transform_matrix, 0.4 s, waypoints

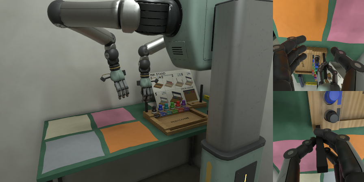R 491 37 135, -5 0 -100, -100 1 5, 9, tips 0 -12 145, 23 -1 143, 0 14 148, -23 -1 143. L 445 226 213, 0 -17 -98, 100 -2 0, 54, tips 0 37 145, 23 -35 147, 0 -35 146, -23 -35 146. Base. Camera -478 554 490, 88 -41 -26, -43 -90 -3
right matrix: -0.009 -0.999 -0.050 0.491 -1.000 0.009 0.001 0.037 0.000 0.050 -0.999 0.135; gripper: 0.009; thumb: 0.000 -0.012 0.145; index: 0.023 -0.001 0.143; middle: 0.000 0.014 0.148; ring: -0.023 -0.001 0.143
left matrix: 0.018 1.000 -0.002 0.445 0.985 -0.018 -0.174 0.226 -0.174 0.001 -0.985 0.213; gripper: 0.054; thumb: 0.000 0.037 0.145; index: 0.023 -0.035 0.147; middle: 0.000 -0.035 0.146; ring: -0.023 -0.035 0.146
base: 0.000 0.000 0.000

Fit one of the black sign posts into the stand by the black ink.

right matrix: -0.009 -0.999 -0.050 0.490 -1.000 0.009 0.001 0.038 -0.001 0.050 -0.999 0.126; gripper: 0.000; thumb: 0.000 -0.003 0.142; middle: 0.000 -0.004 0.140
left matrix: 0.018 1.000 -0.002 0.445 0.985 -0.018 -0.173 0.225 -0.173 0.001 -0.985 0.213; index: 0.023 -0.035 0.146
